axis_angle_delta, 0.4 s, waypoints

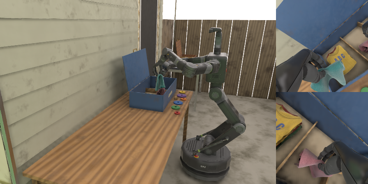R 525 32 916, -26 0 -97, 97 1 -26, 7, tips 11 36 124, 22 57 125, 4 58 125, -13 52 122, -28 54 109. L 478 310 1107, -14 1 -99, -99 7 14, 4, tips 11 -39 123, 21 -57 125, 3 -59 125, -12 -53 122, -28 -54 109. Base. Camera -21 2176 1572, 33 -89 -31, -94 -35 1

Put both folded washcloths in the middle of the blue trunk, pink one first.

right position: 5.2 0.1 -5.1; rotation: 0.13 0.93 -0.36 1.0; gripper: 0.0; thumb: 0.5 1.2 -0.4; index: -0.1 -0.6 -0.2; middle: 0.0 -0.5 -0.2; ring: 0.0 -0.1 0.0; little: 0.0 0.0 0.0
left position: 0.0 0.0 0.0; gripper: 0.0; thumb: 0.5 -1.2 -0.4; index: -0.1 0.7 -0.3; middle: 0.1 0.5 -0.2; ring: -0.1 0.0 -0.1; little: 0.0 0.0 0.0
base: 0.0 0.0 0.0
